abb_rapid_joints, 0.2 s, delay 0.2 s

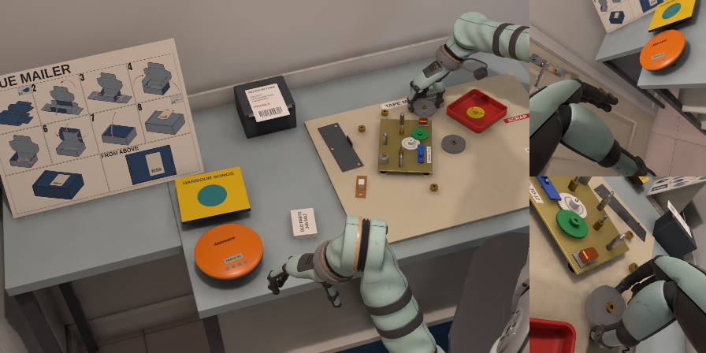R joints 5 63 -4 58 122 -69 -55, 379 -588 23, 0 -1 -100, 84 54 0, 30, tips 13 10 104, 13 68 105, 6 36 58. L joints 19 -6 -19 131 43 -146 73, 392 102 193, 0 0 -100, -100 0 0, 81, tips 13 10 103, 18 -89 104, 3 -89 105. Torso joints 329. Base. Camera 83 775 1222, 33 -62 -71, -92 -39 -8
T_ROB_R: MoveAbsJ [5.4,62.6,-4.2,57.9,122.3,-69.0,-54.5], vmax, fine, tool0;
T_ROB_R: g_MoveTo 30.1;
T_ROB_R: Set_thumb [12.9,9.6,104.4];
T_ROB_R: Set_index [12.7,68.0,105.3];
T_ROB_R: Set_middle [5.6,36.4,57.7];
T_ROB_L: MoveAbsJ [18.6,-6.0,-18.8,131.1,42.7,-146.2,73.0], vmax, fine, tool0;
T_ROB_L: g_MoveTo 80.6;
T_ROB_L: Set_thumb [12.8,10.3,103.3];
T_ROB_L: Set_index [17.8,-89.0,104.3];
T_ROB_L: Set_middle [3.4,-89.5,105.3];
Set_torso [328.5];
Set_base [0.0,0.0,0.0];

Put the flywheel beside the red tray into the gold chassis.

T_ROB_R: MoveAbsJ [0.3,66.6,-3.3,66.8,119.7,-62.3,-44.3], vmax, fine, tool0;
T_ROB_R: g_MoveTo 15.6;
T_ROB_R: Set_thumb [13.8,20.3,103.5];
T_ROB_R: Set_index [13.7,55.7,104.2];
T_ROB_R: Set_middle [5.6,36.4,54.7];
T_ROB_L: MoveAbsJ [18.5,-6.0,-18.7,131.2,42.7,-146.2,73.0], vmax, fine, tool0;
Set_base [0.0,-0.1,0.0];
